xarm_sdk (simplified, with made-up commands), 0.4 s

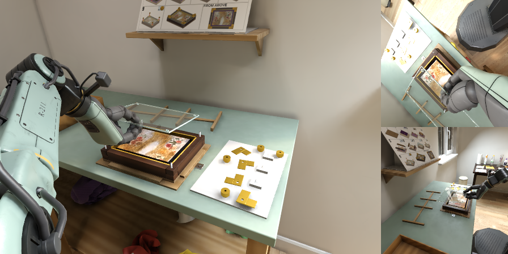R 337 274 144, 85 48 -20, -10 -23 -97, 0, tips 22 61 143, 25 78 151, 4 75 150, -13 45 71. Base. Camera 114 -280 411, 53 71 -46, 79 -61 -3
arm.set_servo_cartesian([336.7, 273.8, 144.0, -101.5, -8.6, -58.9])
arm.set_gripper_position(0)
arm.move_thumb(22.0, 61.4, 142.8)
arm.move_index(25.5, 78.5, 151.4)
arm.move_middle(4.4, 74.8, 150.4)
arm.move_ring(-13.1, 45.0, 70.7)
base.move(0.0, 0.0, 0.0)

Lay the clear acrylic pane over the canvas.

arm.set_servo_cartesian([320.3, 232.3, 123.2, -102.4, -9.9, -59.6])
arm.move_thumb(24.6, 80.1, 132.3)
arm.move_index(25.5, 63.7, 147.2)
arm.move_middle(5.2, 66.5, 147.1)
arm.move_ring(-13.3, 44.5, 71.1)
